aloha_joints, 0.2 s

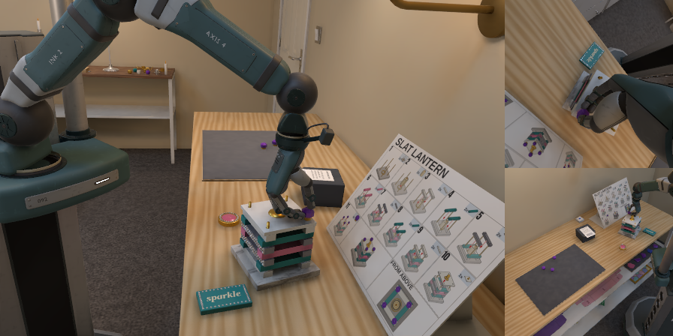R joints -32 37 85 58 160, 564 308 158, 37 47 -80, -49 -63 -60, 13, tips 14 32 123, 22 59 125, 4 62 125. Torso joints 615. Base. Camera 918 -321 545, -57 72 -39, 77 63 5
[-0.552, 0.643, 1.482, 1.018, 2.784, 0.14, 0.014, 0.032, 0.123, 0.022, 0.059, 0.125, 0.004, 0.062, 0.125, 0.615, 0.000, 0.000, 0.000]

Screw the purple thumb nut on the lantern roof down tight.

[-0.551, 0.647, 1.476, 1.019, 2.781, 0.00, 0.015, 0.034, 0.123, 0.022, 0.058, 0.125, 0.004, 0.061, 0.125, 0.615, 0.000, 0.000, 0.000]
